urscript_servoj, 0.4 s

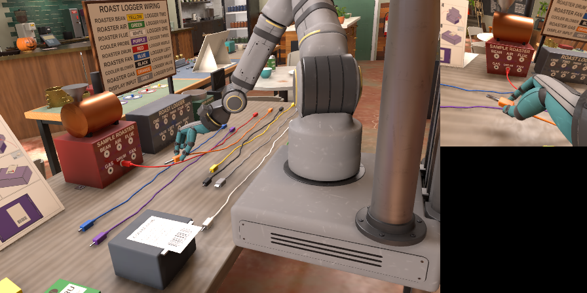R joints 72 40 39 128 -70 -20 60, 457 -99 83, 21 54 -82, 93 -36 0, 3, tips 13 27 104, 13 48 106, 6 37 54. Torso joints 582. Base. Camera -48 617 448, 43 -82 -37, -90 -44 -8
servoj([1.2553, 0.7003, 0.6816, 2.2272, -1.2178, -0.3409, 1.0513])
rq_move(246)
set_thumb([0.013, 0.027, 0.104])
set_index([0.013, 0.048, 0.106])
set_middle([0.006, 0.037, 0.054])
set_torso([0.582])
set_base([0.000, 0.000, 0.0000])

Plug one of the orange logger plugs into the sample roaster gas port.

servoj([0.7861, 0.5664, 0.4276, 2.3283, -0.2111, -0.5183, 0.6478])
rq_move(255)
set_thumb([0.014, 0.040, 0.100])
set_index([0.016, 0.034, 0.100])
set_middle([0.006, 0.038, 0.053])
set_base([0.000, 0.000, -0.0001])
